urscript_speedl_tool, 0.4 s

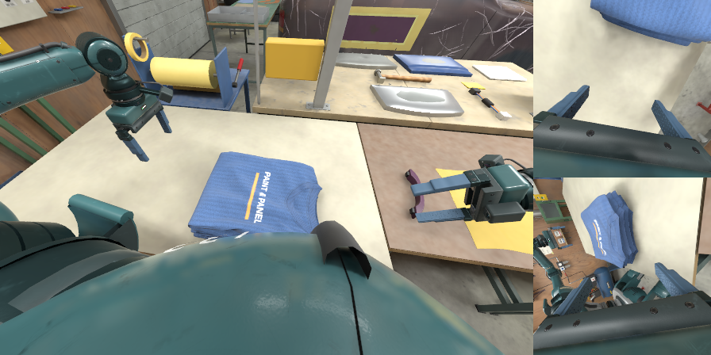R 319 322 180, -81 58 12, 57 81 -8, 110. L -308 329 382, -1 100 -1, -17 -1 -99, 110. Base. Head 18 52. Camera 1340, 0 79 62, 100 0 0

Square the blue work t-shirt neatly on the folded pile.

halt
